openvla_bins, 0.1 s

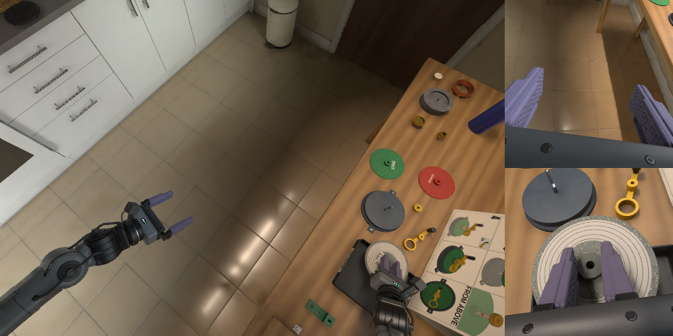R 439 302 771, 45 -37 81, 82 54 -21, 27. L -219 119 717, 66 -33 67, 66 68 -31, 94. Camera 930, 0 -37 -93

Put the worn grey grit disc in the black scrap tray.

124 140 129 128 128 128 1 128 128 128 128 128 128 255
